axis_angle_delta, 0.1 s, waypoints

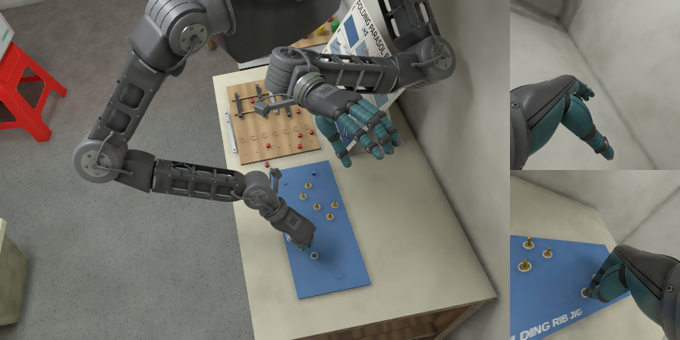R 331 -196 45, 0 1 -100, 92 39 1, 0, tips 15 35 125, 17 51 125, 6 43 70, -10 40 62. L 446 -154 505, 84 0 -55, -55 0 -84, 96, tips 15 12 123, 21 -106 124, 4 -106 125, -13 -107 122. Base. Camera 702 -471 1048, -52 25 -82, 57 82 -11

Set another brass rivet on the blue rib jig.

right position: 0.0 0.0 0.0; rotation: -0.07 -0.27 0.96 0.7; thumb: 0.1 0.6 -0.2; index: 0.0 -0.1 -0.1; middle: 0.0 0.0 0.1; ring: 0.0 0.0 0.0
left position: 0.0 0.0 0.1; rotation: -0.36 0.72 0.60 0.5
base: 0.0 0.0 0.0
